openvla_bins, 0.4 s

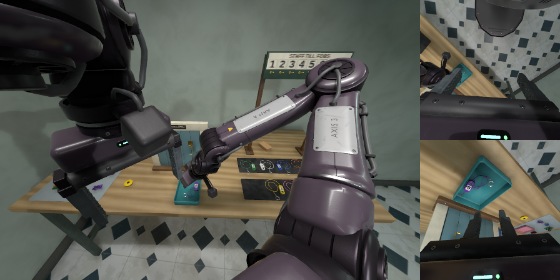R -90 165 582, -37 47 80, -72 39 -57, 34. L -106 81 225, 0 83 56, -74 37 -55, 110. Base. Head -42 34. Camera 608, 0 -83 -56

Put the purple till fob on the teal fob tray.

129 125 126 128 128 128 78 128 128 128 128 128 128 255 128 128 128 128 128
